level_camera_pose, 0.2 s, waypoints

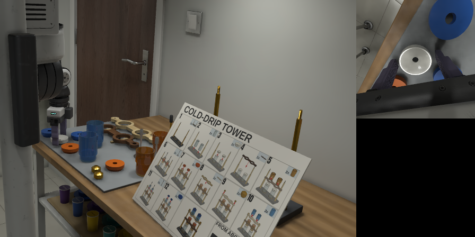R -379 520 1313, 1 100 0, 4 0 100, 75. Base. Camera 548, 2 30 95, 100 -8 0
R405630578501600500504500600075 B500500500

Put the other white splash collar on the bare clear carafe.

R405630578501600500503500600051
